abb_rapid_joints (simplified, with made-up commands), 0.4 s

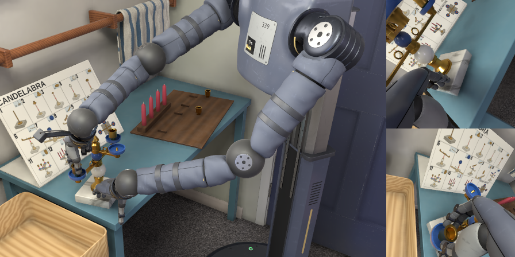R joints 64 -3 -76 38 34 -103 130, 623 -105 182, 1 0 -100, 1 -100 0, 22, tips 13 28 124, 24 64 126, 5 65 126, -10 43 56, -22 41 51. L joints 33 0 -42 47 67 -48 -78, 533 -66 37, 11 -15 -98, -10 98 -16, 96, tips 15 12 123, 21 -106 124, 4 -107 125, -13 -107 122, -28 -104 102. Torso joints 847. Base. Camera 735 935 882, -36 -79 -49, -91 40 3
T_ROB_R: MoveAbsJ [63.9,-3.2,-76.2,38.4,33.8,-102.8,130.2], v10, fine, tool0;
T_ROB_R: g_MoveTo 22.2;
T_ROB_R: Set_thumb [13.3,27.7,124.2];
T_ROB_R: Set_index [24.1,64.3,125.7];
T_ROB_R: Set_middle [5.5,65.4,125.8];
T_ROB_R: Set_ring [-10.2,43.1,56.1];
T_ROB_R: Set_little [-21.7,41.4,51.0];
T_ROB_L: MoveAbsJ [32.8,-0.3,-42.2,46.8,67.5,-48.5,-78.4], v10, fine, tool0;
T_ROB_L: g_MoveTo 96.0;
T_ROB_L: Set_thumb [15.0,12.1,123.0];
T_ROB_L: Set_index [20.9,-106.1,124.0];
T_ROB_L: Set_middle [3.7,-106.7,124.9];
T_ROB_L: Set_ring [-12.6,-106.9,121.5];
T_ROB_L: Set_little [-28.2,-104.4,102.2];
Set_torso [847.0];
Set_base [0.0,0.0,0.0];

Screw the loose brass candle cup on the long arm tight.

T_ROB_R: MoveAbsJ [63.8,15.0,-86.5,71.1,31.1,-87.6,105.8], v400, fine, tool0;
T_ROB_R: g_MoveTo 34.1;
T_ROB_R: Set_thumb [14.6,21.3,124.2];
T_ROB_R: Set_index [24.0,71.0,125.7];
T_ROB_R: Set_middle [5.5,69.7,125.8];
T_ROB_R: Set_ring [-10.2,41.6,59.1];
T_ROB_R: Set_little [-21.7,40.9,54.0];
T_ROB_L: MoveAbsJ [32.8,-0.4,-42.1,46.6,67.6,-48.4,-78.6], v10, fine, tool0;
T_ROB_L: g_MoveTo 95.9;
T_ROB_L: Set_thumb [15.0,12.0,123.1];
T_ROB_L: Set_index [20.8,-105.1,123.9];
T_ROB_L: Set_middle [3.9,-106.1,125.7];
Set_torso [847.9];
Set_base [0.0,-0.1,0.0];
